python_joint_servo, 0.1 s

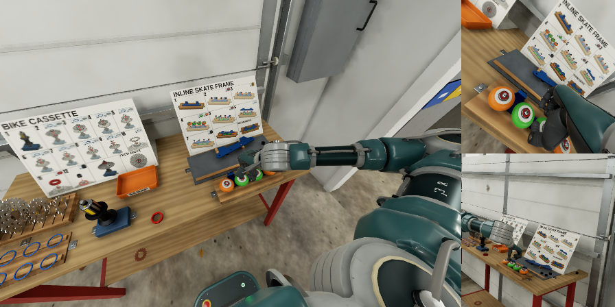R joints 90 80 -110 135 40 -56 66, 424 -227 68, 0 0 -100, 100 10 0, 17, tips 17 24 107, 17 69 108, 7 43 74, -10 40 66, -21 39 60. Torso joints 705. Base. Head -23 48. Camera 124 -36 575, 62 -26 -74, -39 -92 0
arm.servo_j([1.569, 1.397, -1.925, 2.363, 0.706, -0.982, 1.158])
arm.gripper.move(0.017)
arm.move_thumb(0.017, 0.024, 0.107)
arm.move_index(0.017, 0.069, 0.108)
arm.move_middle(0.007, 0.043, 0.074)
arm.move_ring(-0.010, 0.040, 0.066)
arm.move_little(-0.021, 0.039, 0.060)
torso.move(0.705)
base.move(0.000, 0.000, 0.000)
head.move(-0.396, 0.835)

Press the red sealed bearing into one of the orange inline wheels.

arm.servo_j([1.559, 1.240, -1.925, 2.390, 0.660, -1.060, 1.280])
arm.move_middle(0.007, 0.043, 0.075)
head.move(-0.394, 0.835)
